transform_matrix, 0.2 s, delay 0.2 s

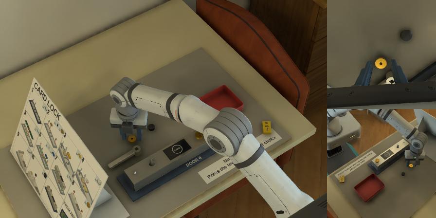R 681 271 827, 0 -1 -100, -53 -85 1, 40. Camera -289 591 2261, 56 -25 -79, -45 -89 -3
matrix: 0.847 -0.532 0.000 0.681 -0.532 -0.847 -0.011 0.271 0.005 0.009 -1.000 0.827; gripper: 0.040

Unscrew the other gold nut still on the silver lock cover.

matrix: 0.382 -0.924 -0.006 0.644 -0.924 -0.382 -0.009 0.216 0.006 0.009 -1.000 0.870
